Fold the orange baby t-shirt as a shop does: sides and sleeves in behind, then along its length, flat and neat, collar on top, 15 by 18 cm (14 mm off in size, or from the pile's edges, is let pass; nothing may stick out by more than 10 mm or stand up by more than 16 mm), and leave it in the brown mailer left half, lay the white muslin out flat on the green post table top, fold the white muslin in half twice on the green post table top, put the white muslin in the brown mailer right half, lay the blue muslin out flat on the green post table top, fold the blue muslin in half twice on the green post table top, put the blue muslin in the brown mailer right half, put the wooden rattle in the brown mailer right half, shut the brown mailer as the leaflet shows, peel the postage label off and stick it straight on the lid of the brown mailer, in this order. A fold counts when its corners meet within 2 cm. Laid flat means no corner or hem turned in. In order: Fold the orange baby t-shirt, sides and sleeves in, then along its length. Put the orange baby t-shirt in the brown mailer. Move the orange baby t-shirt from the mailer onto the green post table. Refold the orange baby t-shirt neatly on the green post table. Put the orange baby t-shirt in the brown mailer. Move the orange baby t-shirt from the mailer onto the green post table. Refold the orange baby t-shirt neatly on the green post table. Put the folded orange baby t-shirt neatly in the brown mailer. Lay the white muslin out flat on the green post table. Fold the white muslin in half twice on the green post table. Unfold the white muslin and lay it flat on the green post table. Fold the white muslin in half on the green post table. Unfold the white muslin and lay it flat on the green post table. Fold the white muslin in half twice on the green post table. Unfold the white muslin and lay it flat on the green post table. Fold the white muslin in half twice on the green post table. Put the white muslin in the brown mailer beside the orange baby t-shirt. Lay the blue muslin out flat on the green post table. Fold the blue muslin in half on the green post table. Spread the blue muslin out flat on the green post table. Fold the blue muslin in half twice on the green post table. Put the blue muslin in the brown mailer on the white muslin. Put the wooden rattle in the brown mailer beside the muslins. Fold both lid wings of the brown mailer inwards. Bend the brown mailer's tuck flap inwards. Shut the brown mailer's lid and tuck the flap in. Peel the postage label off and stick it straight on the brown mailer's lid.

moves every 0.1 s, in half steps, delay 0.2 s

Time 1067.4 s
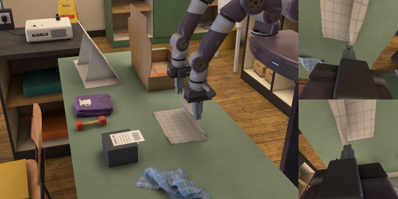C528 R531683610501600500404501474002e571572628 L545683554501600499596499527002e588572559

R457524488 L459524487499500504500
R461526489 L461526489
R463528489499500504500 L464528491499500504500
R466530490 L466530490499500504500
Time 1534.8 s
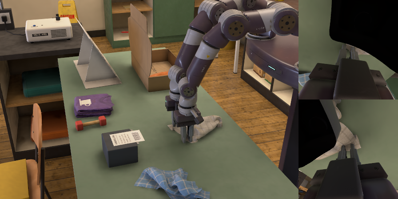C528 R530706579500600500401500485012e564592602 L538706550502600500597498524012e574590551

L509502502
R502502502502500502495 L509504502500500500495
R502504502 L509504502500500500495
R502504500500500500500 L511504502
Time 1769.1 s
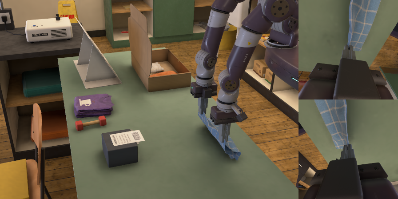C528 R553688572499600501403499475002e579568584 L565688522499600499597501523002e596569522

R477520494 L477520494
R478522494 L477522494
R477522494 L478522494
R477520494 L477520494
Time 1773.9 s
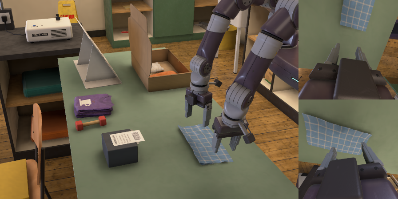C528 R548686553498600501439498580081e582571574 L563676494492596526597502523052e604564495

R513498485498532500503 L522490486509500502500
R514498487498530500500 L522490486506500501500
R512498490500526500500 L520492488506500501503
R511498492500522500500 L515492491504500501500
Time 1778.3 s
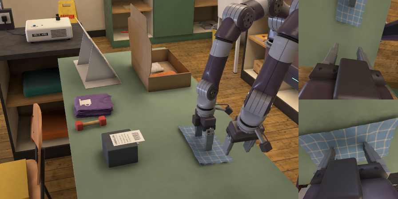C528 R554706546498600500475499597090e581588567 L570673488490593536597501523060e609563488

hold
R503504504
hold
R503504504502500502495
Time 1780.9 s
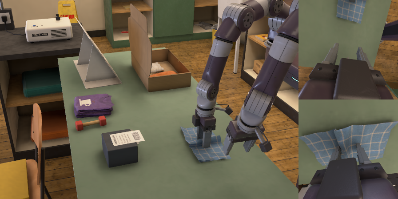C528 R554706546499600500475500597045e581588567 L570673488490593536597501523060e609563488

R503506504
R503506506502500500495
hold
R503504506500500500494
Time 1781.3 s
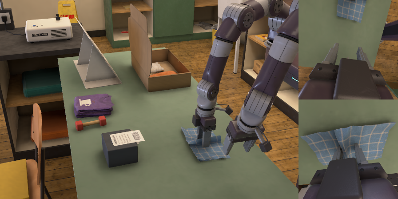C528 R554706546498600500475500597035e581588567 L570673488490593536597501523060e609563488

hold
R501504506502500500495
hold
R503506504502500502495
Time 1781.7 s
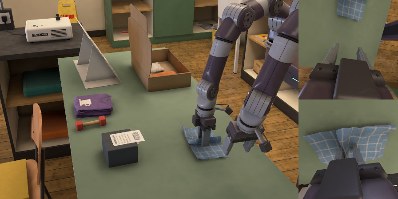C528 R554706546499600500475500597025e581588567 L570673488490593536597501523060e609563488

hold
R503506504500500500500
hold
hold
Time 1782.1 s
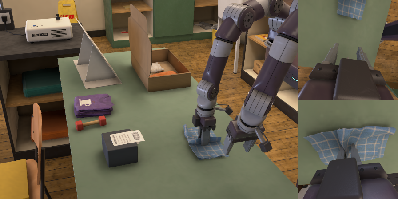C528 R554706546498600500475499597020e581588567 L570673488490593536597501523060e609563488

R503504504500500500506
R504502501
R504500499502500502507
R504502497
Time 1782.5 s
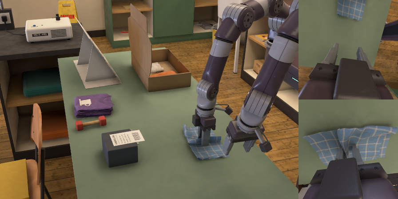C528 R554706546499600500475500597026e581588567 L570673488490593536597501523060e609563488

R505504495500500500507
R505504495
R505504495500500500507
R505504493
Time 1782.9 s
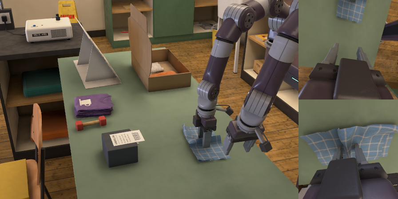C528 R554706545498600500475499597040e581588566 L570673488490593536597501523060e609563488

R503504493500500500508
R503504495
R503504495502500502507
R503504493
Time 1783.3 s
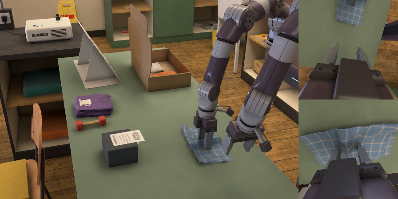C528 R555706543499600500475500597054e582588565 L570673488490593536597501523060e609563488

R505504493500500500506
R505504495 L500498502
R503504495500500502505
R502504500
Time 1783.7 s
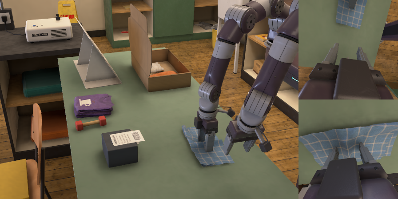C528 R555706541499600500475500597067e582589564 L570673488490593536597501523060e609563488

R501504506502500500506
R501504508
R500504508502500502504
R500504510
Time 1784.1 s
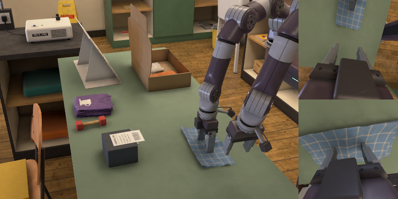C528 R555706541499600500475500597078e582589564 L570673488490593536597501523060e609563488

R500506510502500500505
R500504510
R500504510502500502504
R500504510
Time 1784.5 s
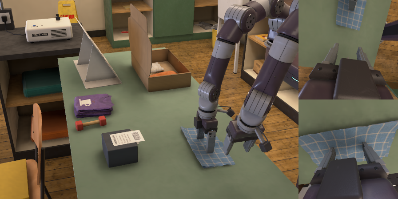C528 R555706542499600500475500597087e582588565 L570673488490593536597501523060e609563488

R502504510
hold
R501504508
hold
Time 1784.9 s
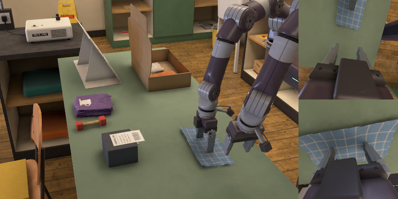C528 R555706543498600500475500597091e582588565 L570673488490593536597501523060e609563488

hold
hold
R501494506
R501486506
R500484502
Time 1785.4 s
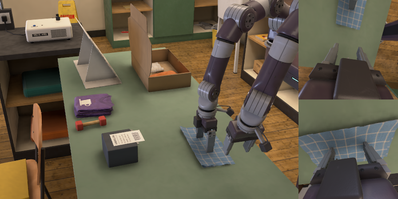C528 R555706544499600500475500597091e582588566 L570673488490593536597501523060e609563488

R504490497
R503496495
R503504495
R502508498
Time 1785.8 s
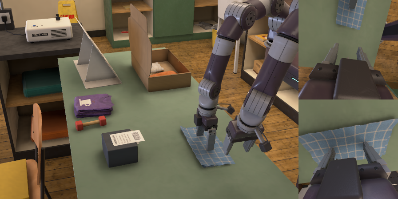C528 R555704543498600501475499597091e583586565 L570673488490593536597501523060e609563488

R500510500
R500506502
hold
hold
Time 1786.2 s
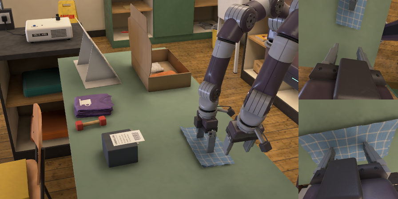C528 R555706542498600501475499597091e582588565 L570673488490593536597501523060e609563488

hold
R502502500
R502504500
R500506500
R500508502
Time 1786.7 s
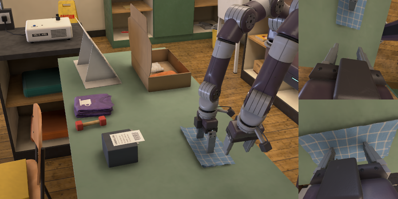C528 R555706542498600500475499597091e582588564 L570673488490593536597501523060e609563488

hold
R503506504502500500497
R501506506
R501506508502500502496
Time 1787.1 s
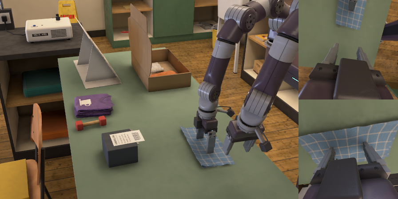C528 R555706542499600500475500597088e582589565 L570673488490593536597501523060e609563488

R502508510
R502508510502502500495
R500508512
R500506512502500502496
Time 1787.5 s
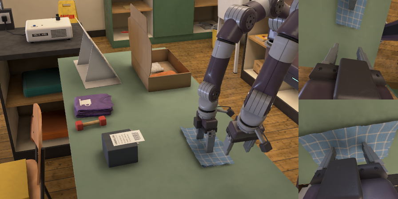C528 R555706542499600499475500597079e582588565 L570673488490593536597501523060e609563488

R502508512
R502508510502500500496
R502508512
R502506512502500500496
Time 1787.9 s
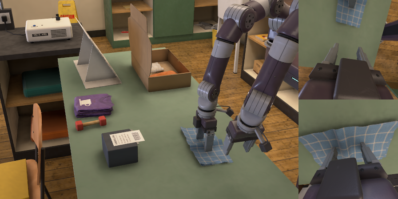C528 R554706543498600499475500597072e581588566 L570673488490593536597501523060e609563488

R502508512
R502508510502500502496
R502508510
R502508512502500500496
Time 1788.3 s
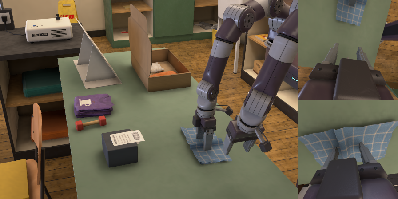C528 R554706544498600499475500597064e581588566 L570673488490593536597501523060e609563488

hold
R502506512502500500496
R502508512
R502508510502500502496
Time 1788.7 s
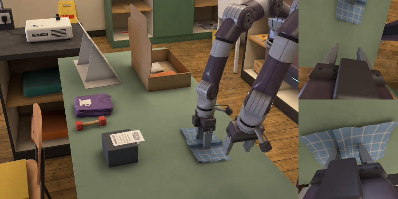C528 R554706545499600499475500597056e581588567 L570673488490593536597501523060e609563488

R502508512
hold
R504508509
hold
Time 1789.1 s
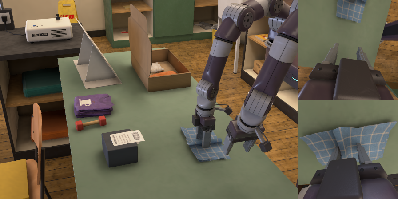C528 R553706546498600499475500597052e581588567 L570673488490593536597501523060e609563488

hold
R506498511
R507492513
R503490506502506500500
R502492502500510500500
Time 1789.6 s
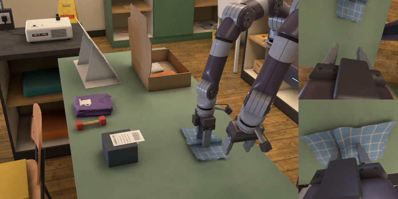C528 R554706547498600500475499597052e581587568 L570673488490593536597501523060e609563488

R502500500500508500500
R500506502
R500504502
hold
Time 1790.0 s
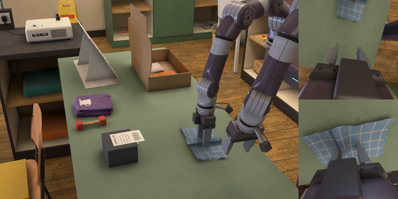C528 R554705547499600501481499598052e581587567 L570673488490593536597501523060e609563488

hold
hold
R500500498
R499502496
R502506498
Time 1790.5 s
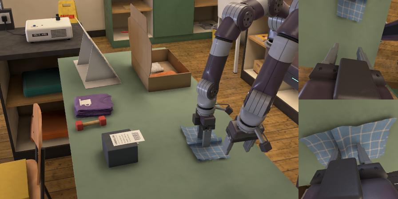C528 R554706547499600501481499598052e581587567 L570673488490593536597501523060e609563488

R502508502500500500496
hold
R503508506500500500496
R501508508
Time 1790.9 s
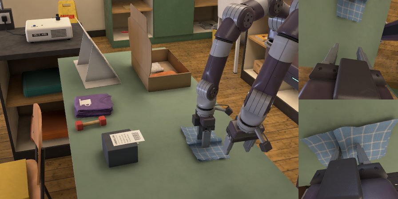C528 R554706546498600500481500598048e581588567 L570673488490593536597501523060e609563488

R502506510502500500495
hold
R503506507502500502496
R503508507
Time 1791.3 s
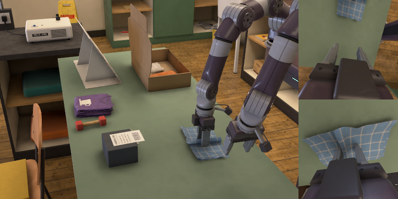C528 R553706546499600500481500598040e580588567 L570673488490593536597501523060e609563488

R504508509502500500495
R502506510
R502506510502500500495
hold
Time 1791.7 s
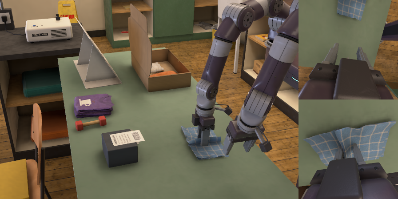C528 R553706547498600500481500598031e580588568 L570673488490593536597501523060e609563488

R503508507502500500495
R503508507
R503508507
hold
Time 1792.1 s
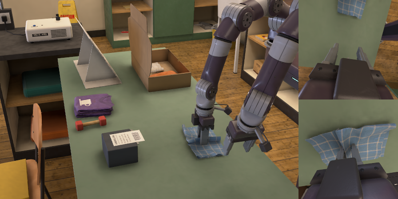C528 R553706547499600500480499598022e580588568 L570673488490593536597501523060e609563488

hold
R504506509500500500503
R505502515
R505502515500500500504
R502504510
R501504508502500502504
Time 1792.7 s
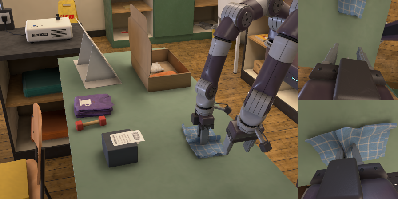C528 R553706549499600500481500598030e580587569 L570673488490593536597501523060e609563488

R502506510
hold
hold
R501506508502500500497
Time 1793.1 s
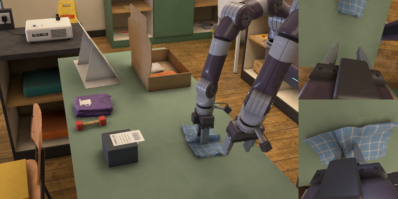C528 R553706550498600500481499598034e580587569 L570673488490593536597501523060e609563488

R502506510
R502506510500500500495
R502506510
R502506512502500500496
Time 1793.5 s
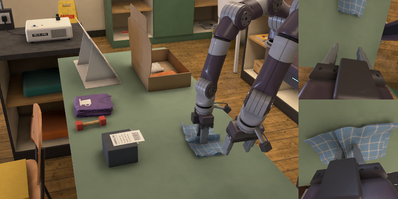C528 R553706550498600500481500598026e579587569 L570673488490593536597501523060e609563488

hold
R502506510502500500497
R502506510
hold
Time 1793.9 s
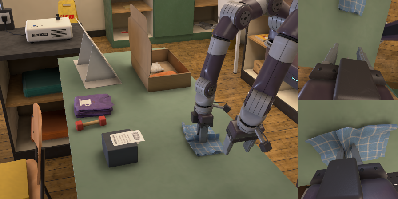C528 R553706551499600500481500598020e579587570 L570673488490593536597501523060e609563488

R503508507
hold
hold
R505506505502500500506
R504504501
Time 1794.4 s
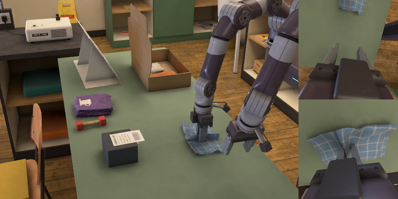C528 R553706552499600500481500598020e579587570 L570673488490593536597501523060e609563488

R506502497500500502507
R505502495
R505504495502500500507
R505506495
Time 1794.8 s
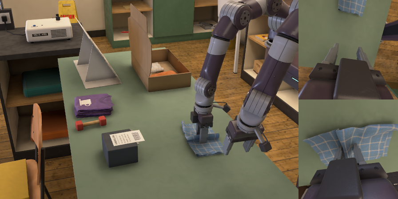C528 R553706551498600500481500598033e580587570 L570673488490593536597501523060e609563488

R505506495500500500507
R505506495
R505506495500500500506
R505506495
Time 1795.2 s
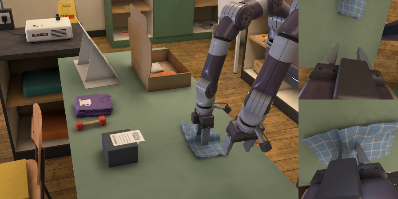C528 R553706550498600500481500598047e580587569 L570673488490593536597501523060e609563488

R505506495502500502504
R503506495
R504506499502500500505
hold
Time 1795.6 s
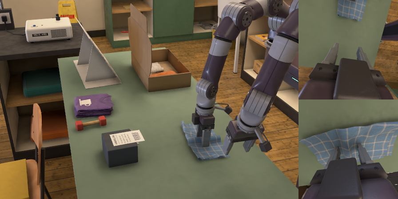C528 R554706548498600500481499598056e581587568 L570673488490593536597501523060e609563488

R501506506500500500505
R501506508
R502506510502500502505
R502506512
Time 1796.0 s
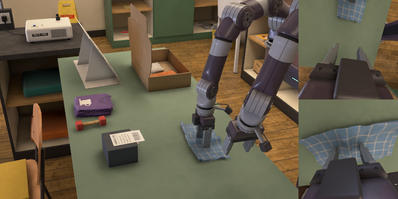C528 R554706548499600499481500598066e580587568 L570673488490593536597501523060e609563488

R500506512502500500505
R500506512
R502506510502500500504
R502506510
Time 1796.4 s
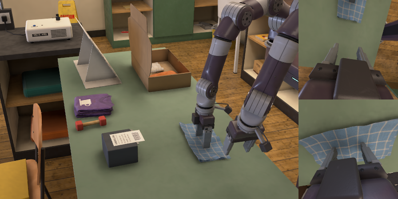C528 R553706549499600500481500598076e580587569 L570673488490593536597501523060e609563488

R502506510502500502503
R502506510
hold
R501506508
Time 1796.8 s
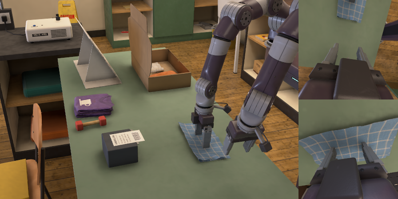C528 R553706550498600500481500598083e580587569 L570673488490593536597501523060e609563488

hold
hold
hold
R503506507502500500494
R501504508
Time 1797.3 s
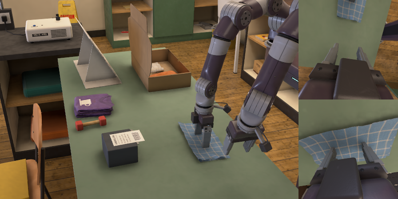C528 R553706550498600500481500598083e580587569 L570673488490593536597501523060e609563488

R502502510502500500490
R502504510
R502506510502500502497
R502506510
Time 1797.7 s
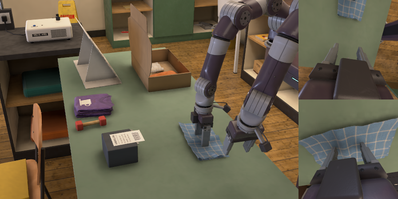C528 R553706551499600500481500598073e579587570 L570673488490593536597501523060e609563488

R502508510502500500495
R502508510
R502508510502498500496
R502508512
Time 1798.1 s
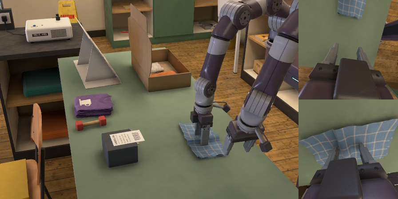C528 R552706552499600500481500598066e579587570 L570673488490593536597501523060e609563488

R502508512502500502496
R502508512
R502508510502500500496
R502508510
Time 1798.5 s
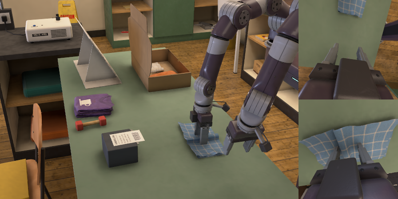C528 R552706553498600500480500598058e579586571 L570673488490593536597501523060e609563488

R502508512502500500496
R502506512
R502508512502500502495
hold
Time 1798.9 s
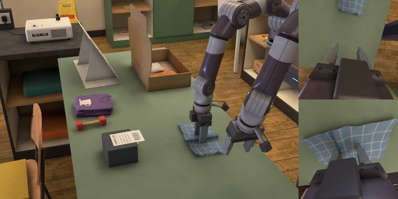C528 R552706554499600500481500598050e578586572 L570673488490593536597501523060e609563488

R504508509502500500496
R502508512
R502508512502500500496
R502508510
